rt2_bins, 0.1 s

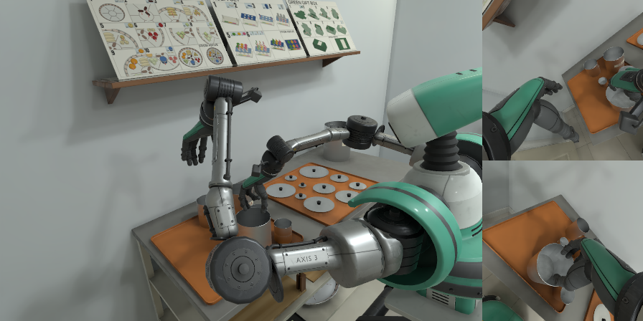R 459 186 191, -12 -3 -99, 96 24 -12, 49, tips 15 25 124, 21 89 125, 4 89 126, -12 54 95, -18 34 62. L 445 342 395, 0 0 -100, -100 0 0, 96, tips 15 12 123, 21 -106 124, 4 -106 125, -13 -107 122, -28 -104 102. Base. Camera -119 687 664, 73 -57 -37, -64 -76 -7

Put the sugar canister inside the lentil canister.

0 129 129 125 128 128 128 126 128 128 128 128 128 128 128 128 128 128 130 129 128 128 128 128 128 128 128 128 128 0 128 128 128 128 128 128 128 128 128 128 128 128 128 128 128 128 128 128
